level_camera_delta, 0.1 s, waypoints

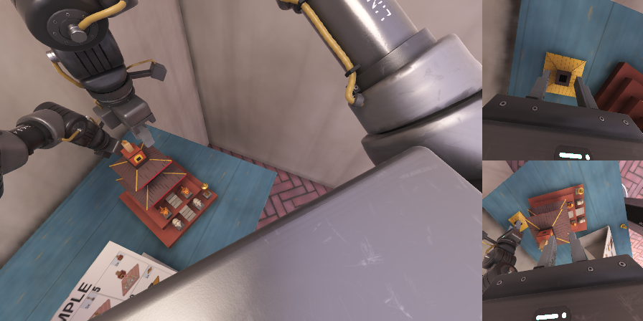R -219 377 296, 0 100 0, 78 0 -63, 25. L -431 660 446, 11 95 29, 94 0 -35, 47. Base. Camera 717, 0 85 53, 100 0 0

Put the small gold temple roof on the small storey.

R580508486499500499500 L501500500500500500500 B500500500
